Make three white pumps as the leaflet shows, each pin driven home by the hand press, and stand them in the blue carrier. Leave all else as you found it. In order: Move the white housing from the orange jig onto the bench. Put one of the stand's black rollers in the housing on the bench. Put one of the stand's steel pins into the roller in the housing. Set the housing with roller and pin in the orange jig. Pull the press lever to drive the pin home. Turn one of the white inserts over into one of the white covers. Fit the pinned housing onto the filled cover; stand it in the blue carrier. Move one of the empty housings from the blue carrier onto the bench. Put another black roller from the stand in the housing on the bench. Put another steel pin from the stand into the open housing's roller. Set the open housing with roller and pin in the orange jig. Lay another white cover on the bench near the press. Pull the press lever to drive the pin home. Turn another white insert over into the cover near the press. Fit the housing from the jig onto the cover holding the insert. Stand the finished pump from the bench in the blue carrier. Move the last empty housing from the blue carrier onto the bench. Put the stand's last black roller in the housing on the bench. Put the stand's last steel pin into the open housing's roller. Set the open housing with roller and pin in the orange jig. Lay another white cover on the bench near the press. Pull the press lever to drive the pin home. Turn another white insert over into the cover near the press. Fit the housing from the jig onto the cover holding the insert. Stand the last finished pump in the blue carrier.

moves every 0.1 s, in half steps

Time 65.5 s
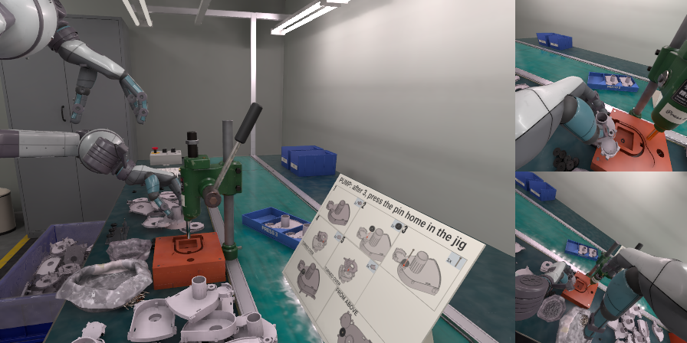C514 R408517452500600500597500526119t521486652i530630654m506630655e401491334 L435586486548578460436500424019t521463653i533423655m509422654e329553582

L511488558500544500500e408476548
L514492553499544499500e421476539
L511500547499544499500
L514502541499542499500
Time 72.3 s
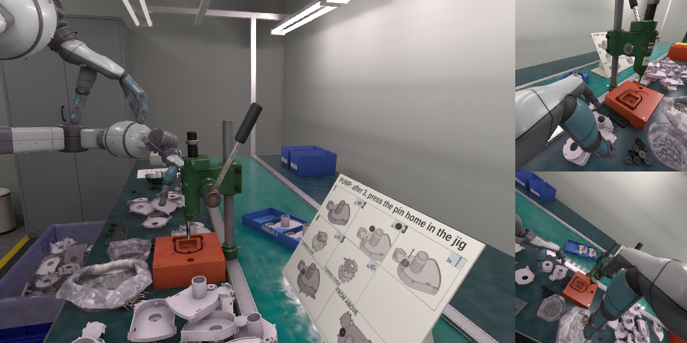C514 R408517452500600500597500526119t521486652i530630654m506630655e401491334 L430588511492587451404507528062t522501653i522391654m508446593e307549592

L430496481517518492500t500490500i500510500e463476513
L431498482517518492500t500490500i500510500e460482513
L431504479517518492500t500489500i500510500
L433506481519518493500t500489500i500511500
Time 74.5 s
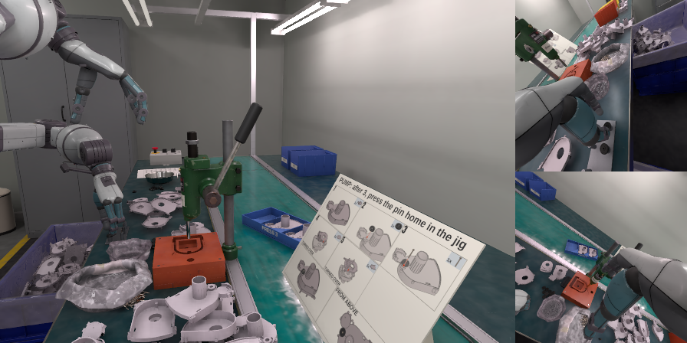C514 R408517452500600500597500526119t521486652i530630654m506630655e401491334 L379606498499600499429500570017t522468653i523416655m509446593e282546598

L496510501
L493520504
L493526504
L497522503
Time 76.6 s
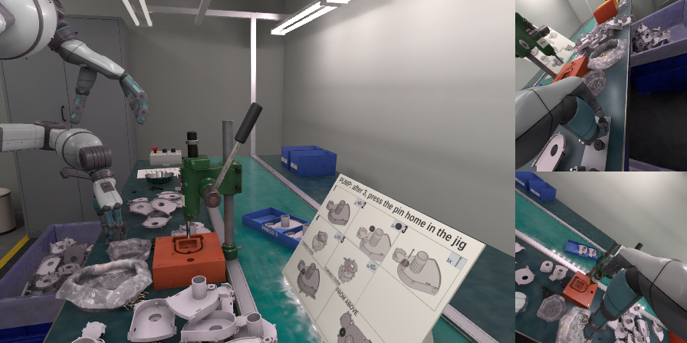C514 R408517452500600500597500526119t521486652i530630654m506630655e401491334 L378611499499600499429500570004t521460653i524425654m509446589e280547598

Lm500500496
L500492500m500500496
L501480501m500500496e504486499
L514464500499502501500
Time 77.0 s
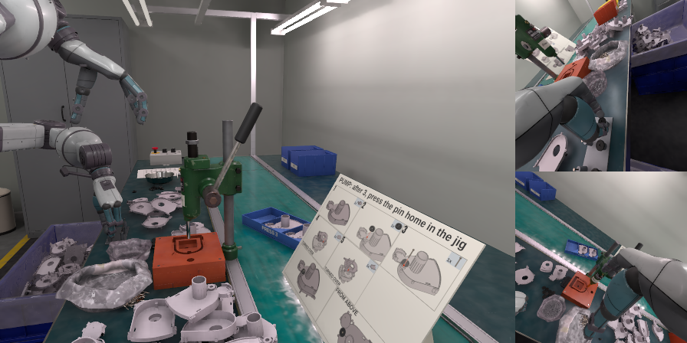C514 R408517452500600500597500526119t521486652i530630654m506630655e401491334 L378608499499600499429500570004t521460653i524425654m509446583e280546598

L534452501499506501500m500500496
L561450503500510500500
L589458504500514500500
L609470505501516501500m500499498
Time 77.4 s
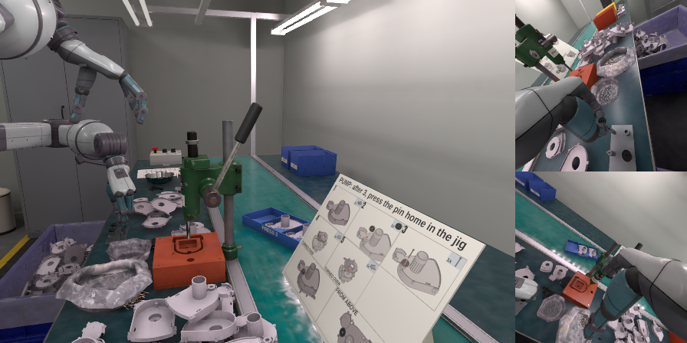C514 R408517452500600500597500526119t521486652i530630654m506630655e401491334 L392599500499600499435500576004t521460653i524425654m509446580e290544597

L617480502501518501500e607500476
L619490501501518499500e608498469
L619498501501518499500
L616510501501518499500
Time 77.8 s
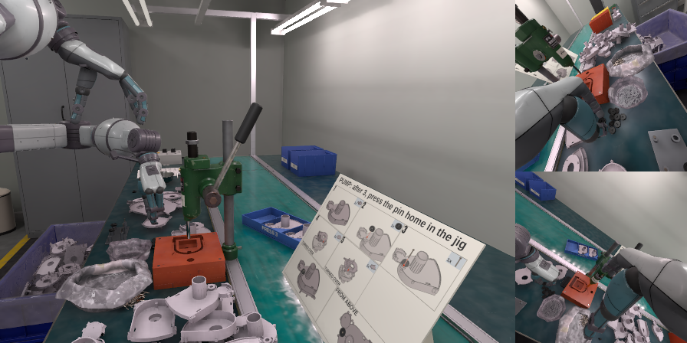C514 R408517452500600500597500526119t521486652i530630654m506630655e401491334 L416597500498600499445500583004t521460653i524425654m509445579e312545591

L616522501501518499500
L602536500500518497500e588520456
L582544500500516497500
L552538503500510497500
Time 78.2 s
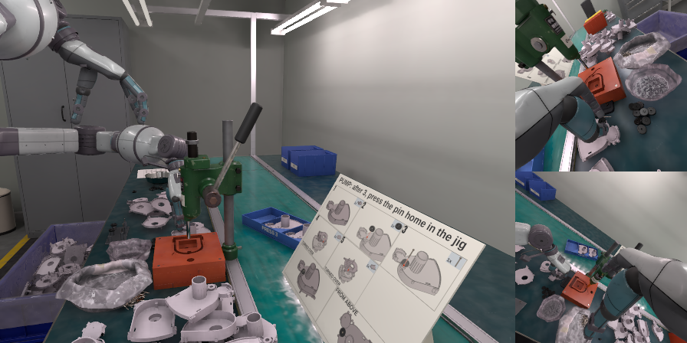C514 R408517452500600500597500526119t521486652i530630654m506630655e401491335 L433603500499600499454500589004t521460653i524425654m509445579e329549582

L523524501501504499500
hold
hold
hold
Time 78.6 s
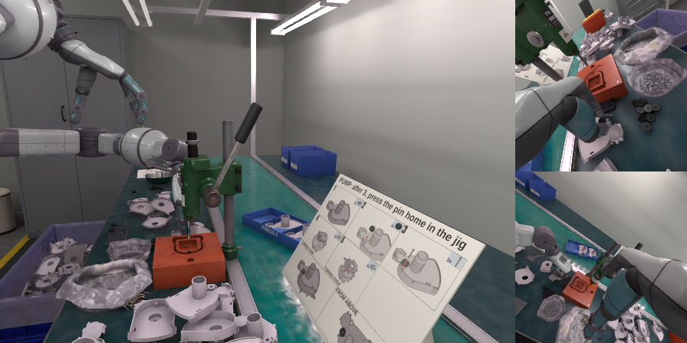C514 R408517452500600500597500526119t521486652i530630654m506630655e401491334 L436606500499600500456500590004t521460653i524425654m509445579e332551580

hold
hold
hold
hold
L497508503
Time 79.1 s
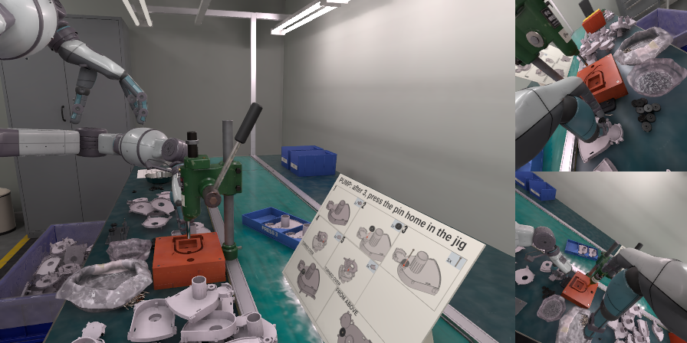C514 R408517452500600500597500526119t521486652i530630654m506630655e401491334 L436606500499600500456500590004t521460653i524425654m509445579e332551581

L497516506499500501500
L497520506
L500514503
L500508500
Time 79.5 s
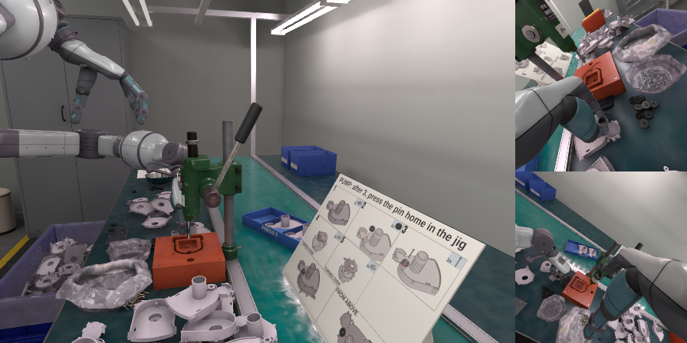C514 R408517452500600500597500526119t521486652i530630654m506630655e401491334 L436609501498600499456500590004t521460653i524425654m509445579e331553581

hold
hold
hold
hold
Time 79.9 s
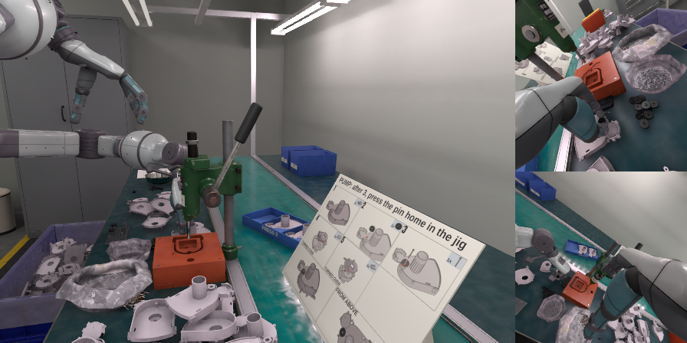C514 R408517452500600500597500526119t521486652i530630654m506630655e401491334 L436609501499600499456500590004t521460653i524425654m509445579e331553581

L500492500
L500484500
hold
L500494500
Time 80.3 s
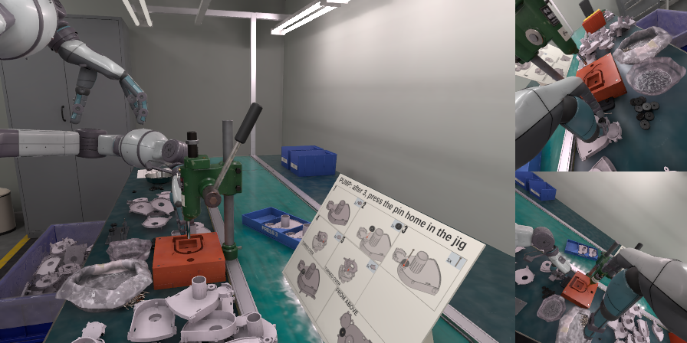C514 R408517452500600500597500526119t521486652i530630654m506630655e401491334 L436607501499600499456500590004t521460653i524425654m509445579e331552581

hold
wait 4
L500508500
L500516500
L500516500
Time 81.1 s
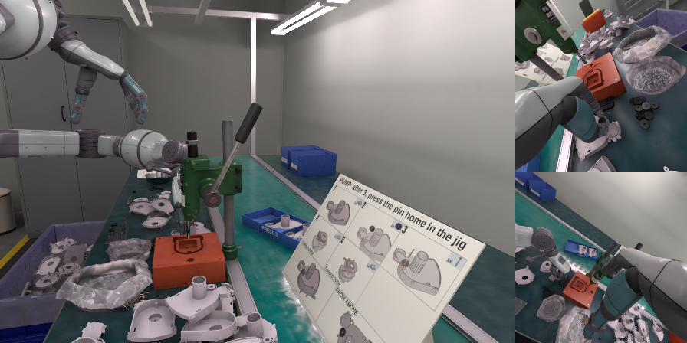C514 R408517452500600500597500526119t521486652i530630654m506630655e401491334 L436609501498600499456500590004t521460653i524425654m509445579e331553581

L500506500
hold
hold
hold
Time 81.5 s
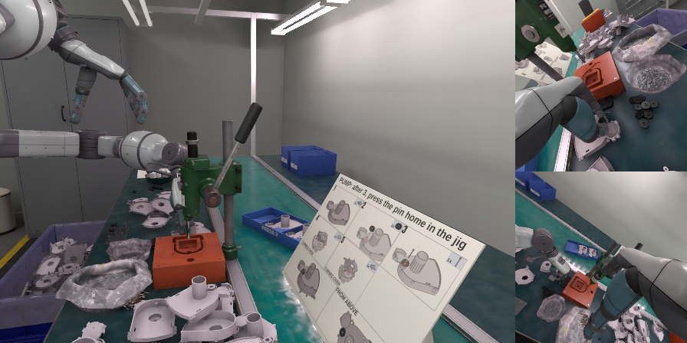C514 R408517452500600500597500526119t521486652i530630654m506630655e401491334 L436609501499600499456500590004t521460653i524425654m509445579e331553581

hold
Lt501495499i501505499
Lt501500500i500501500
Lt500501500i500499500
hold
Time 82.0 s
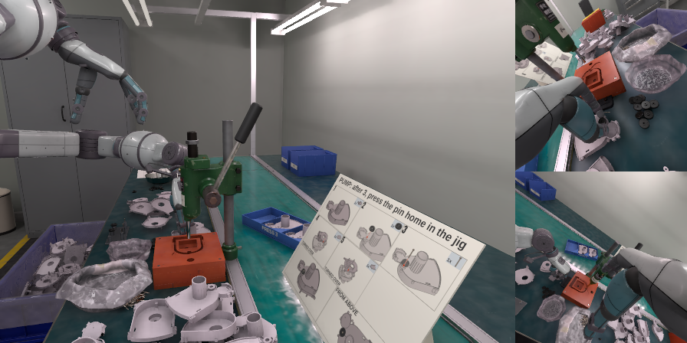C514 R408517452500600500597500526119t521486652i530630654m506630655e401491334 L436609501499600499456500590007t521461653i524423655m509445579e331553581

Lt500501500i500499500
Li500499500
Lt500503500i500497500
hold
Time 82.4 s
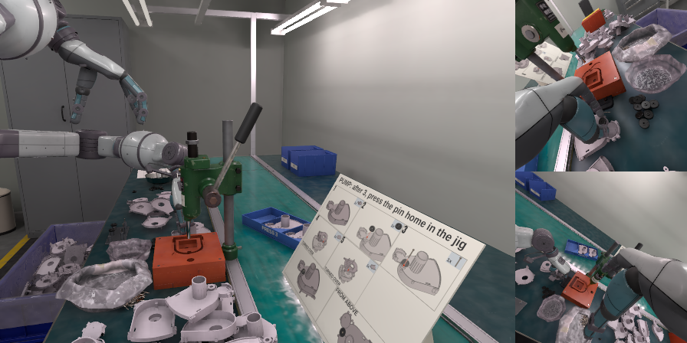C514 R408517452500600500597500526119t521486652i530630654m506630655e401491334 L436610501499600499456500590009t521463653i524422655m509445579e331553581

Lm500501504
Li499499500m500501506
L500494500m500501506
L500484500m500500503
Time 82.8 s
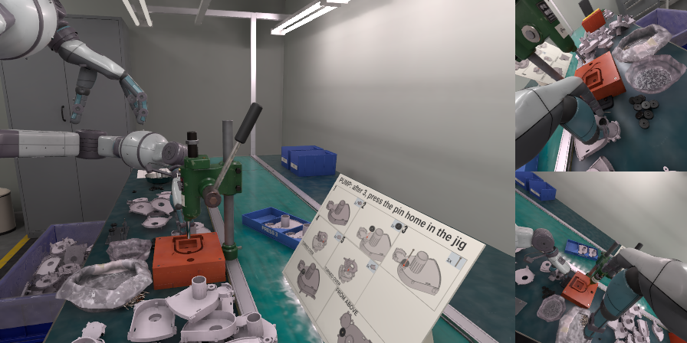C514 R408517452500600500597500526119t521486652i530630654m506630655e401491334 L436609501499600499456500590011t521464653i523420655m509446585e331553581

L500468500m500500503e500482503
L500456500m500500503e500474503
L500450500t500501500i500499500
L500452500m500500503
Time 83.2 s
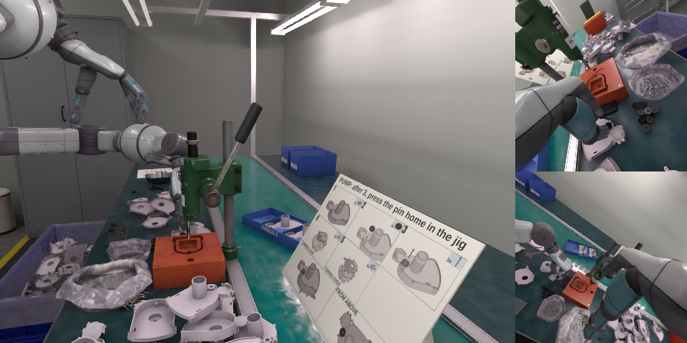C514 R408517452500600500597500526119t521486652i530630654m506630655e401491334 L436600501499600499456500590012t521465653i523419655m509446588e331549581

L500466500m500500503
L500484500m500500503
Lm500500503
Lm500499502
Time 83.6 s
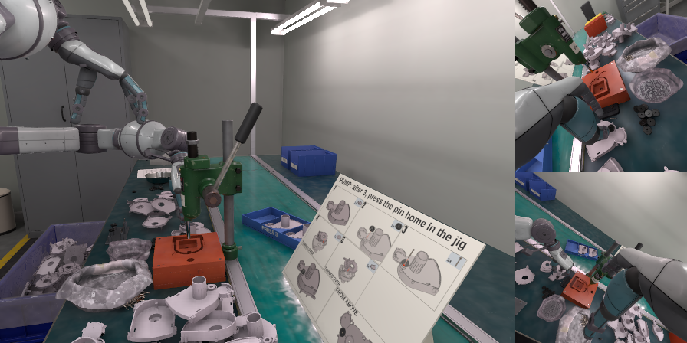C514 R408517452500600500597500526119t521486652i530630654m506630655e401491334 L436597501499600499456500590012t521465653i523418655m509446592e331548581

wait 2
Lt500505501i499493501
Lt500520503i498477503
Lt500536502i498465501
Lt501540497i500463496
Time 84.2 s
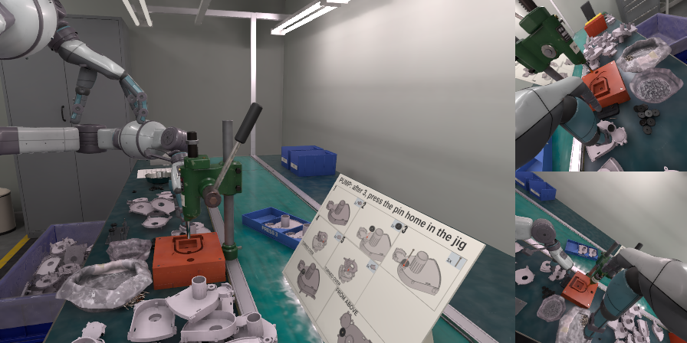C514 R408517452500600500597500526119t521486652i530630654m506630655e401491334 L436597501499600499456500590045t521486656i521394658m509445593e331548581

Lt501528496i501476495
hold
hold
hold
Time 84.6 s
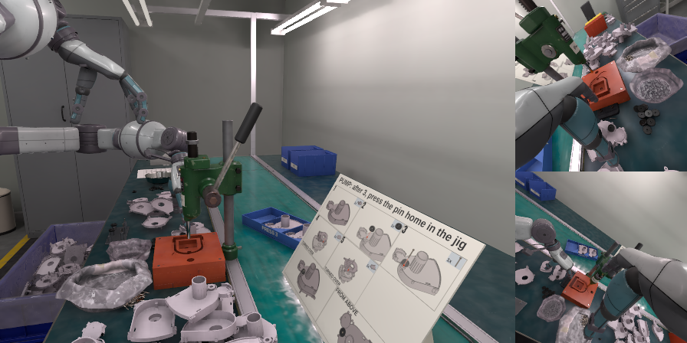C514 R408517452500600500597500526119t521486652i530630654m506630655e401491334 L435597501499600499456500590085t522513652i522371653m509445593e331548581

L493492501t500495501i500502500
L486486502500502500500t500491501i500505501
L474482502500504500500t499489501i499508502
L466486502499506499500t499489500i499509501
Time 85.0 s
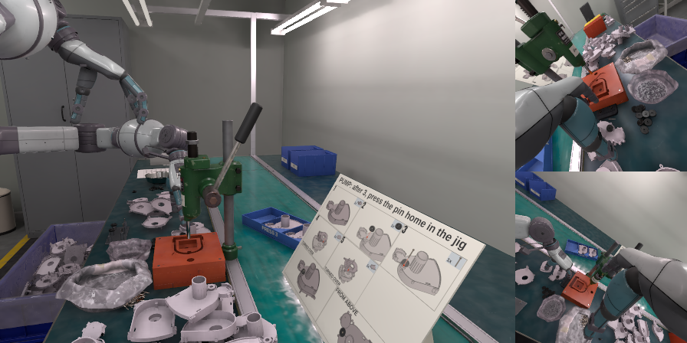C514 R408517452500600500597500526119t521486652i530630654m506630655e401491334 L433595501499600499457500590073t522504653i522376654m509445593e329547582

L460490502499506499500t500490500i500510501
L458494502500506500500t500490500i500510500e470494517
L456498500500506500500t500491500i500510500e471492516
L456500500500506500500t501490494i500510498
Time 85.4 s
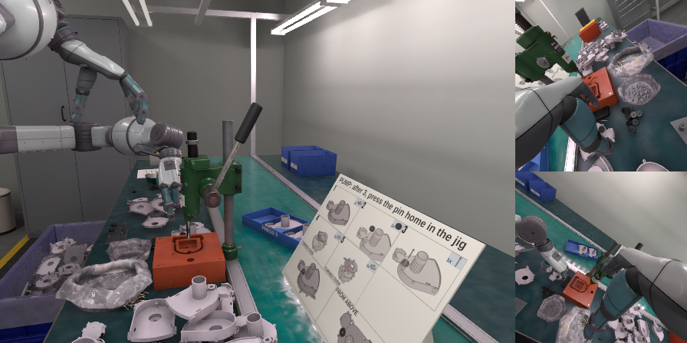C514 R408517452500600500597500526119t521486652i530630654m506630655e401491334 L424594501500600499461501592053t521491653i521390655m509445593e323546586

L455500501500506500500t502489487i501510492
L453502500499506501500t502491485i502510487
L455504499499506501500t501494488i502509485
L456504497t501494492i502508489
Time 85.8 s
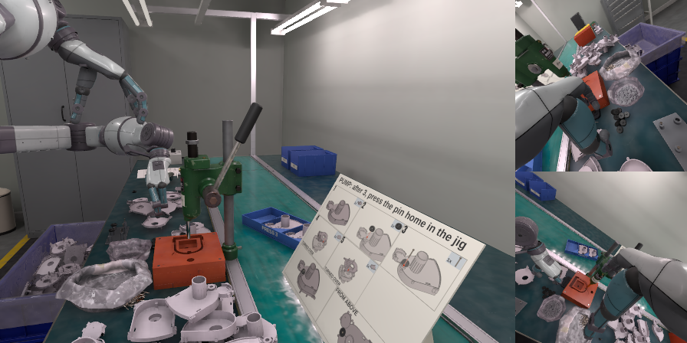C514 R408517452500600500597500526119t521486652i530630654m506630655e401491334 L416594501500600499464501593034t524479639i523404644m509445593e317547589

L458506499500504500500t501492495i502509494
L455506499500504500500t500490498i501509498e466494513
L455508499500506500500i501509499
L455506499t500495500i501510500
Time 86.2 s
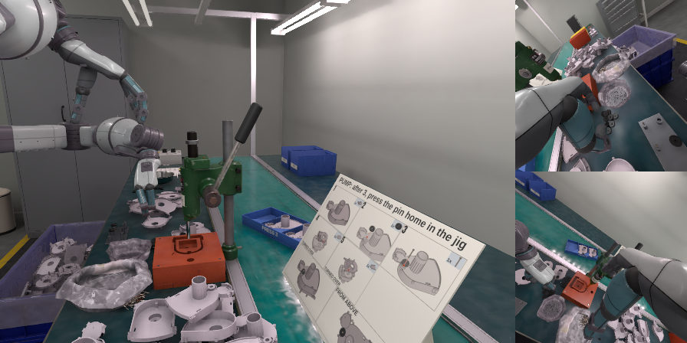C514 R408517452500600500597500526119t521486652i530630654m506630655e401491334 L408595501500600499467501594018t524469633i525415635m509445593e310546591

L456510500501504501500t500496500i501505500
L459510500501504501500t500493500i500504500
L459514500499504501500t500503499
L458518499499504501500t500501499i501505499m500500498
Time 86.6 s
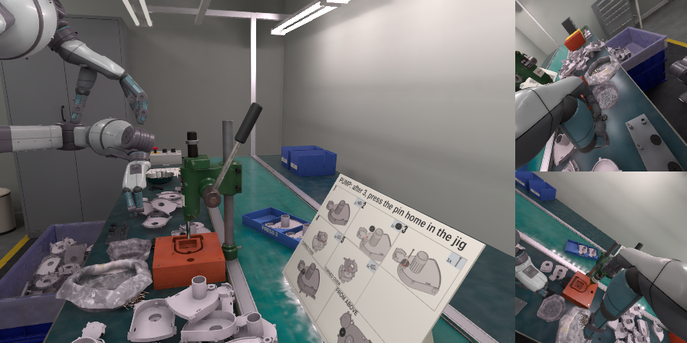C514 R408517452500600500597500526119t521486652i530630654m506630655e401491334 L398597501500600499470501595008t524463633i526423635m509445593e304547593

L459520500500504500500t500501500i500501500m499500500
L463522502501504501500t500497500m500500501
L469522502t500496500
L474524502500502500500t500499500i500501500e481498504
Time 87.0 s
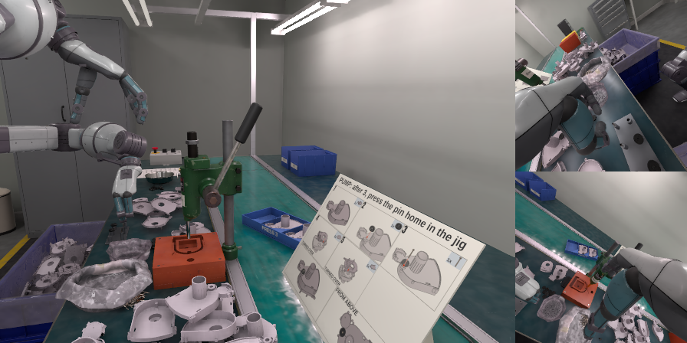C514 R408517452500600500597500526119t521486652i530630654m506630655e401491334 L390601501499600500472500596007t524463633i526424635m509445593e298548595

L480520502500502500500t500497499i500504499m500500497
L487516501t500498500i500499500m499500500
L493510501m500500501
hold
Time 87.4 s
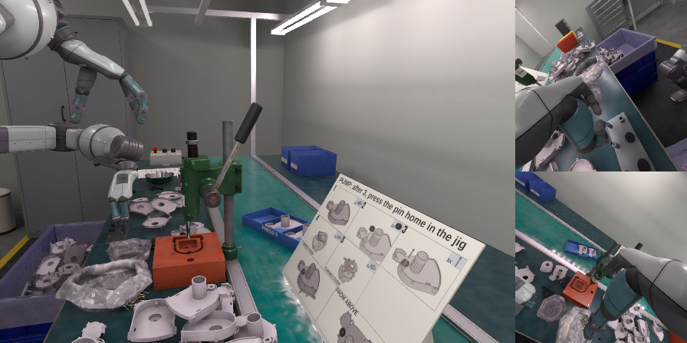C514 R408517452500600500597500526119t521486652i530630654m506630655e401491334 L387605501500600500473500596005t524460633i527424635m508445592e296548595

hold
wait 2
L500512500
L500524500
L500530500
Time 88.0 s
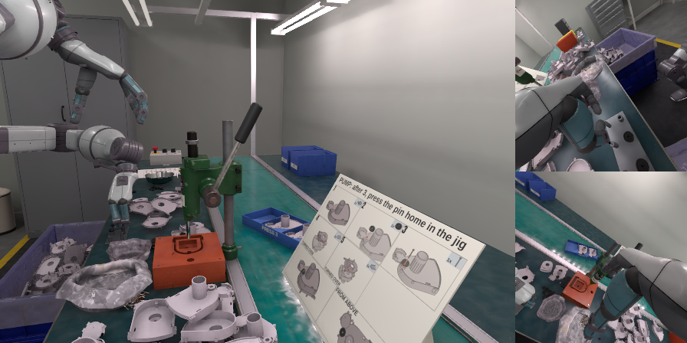C514 R408517452500600500597500526119t521486652i530630654m506630655e401491334 L387607501499600500473500596005t524460633i527424635m509445593e296549595

L500526500
hold
hold
L500500500
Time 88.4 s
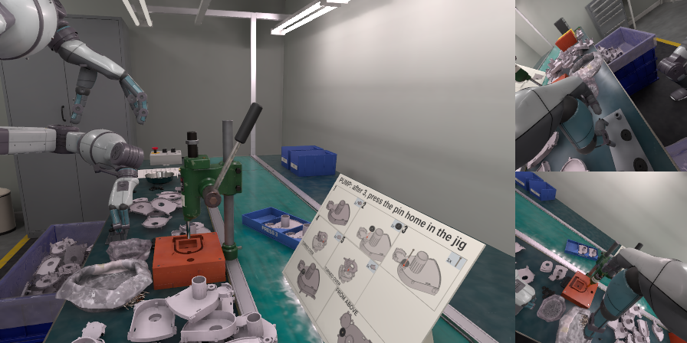C514 R408517452500600500597500526119t521486652i530630654m506630655e401491334 L387610501499600500473500596005t524460633i527424635m509445593e295550595

hold
hold
Lt500497500i500503500
Lt500495500i501505500
hold
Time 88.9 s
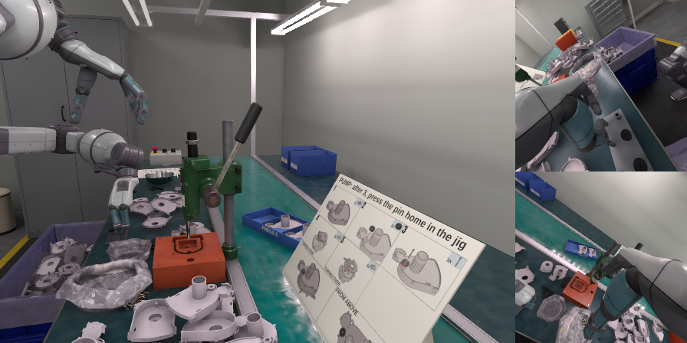C514 R408517452500600500597500526119t521486652i530630654m506630655e401491334 L387611501499600500473500596001t524458633i527426635m509445593e295550595

Lt500497500i501505500
Lt500497500i500505500
Lt500497500i500505500
Lt500496500i500504500
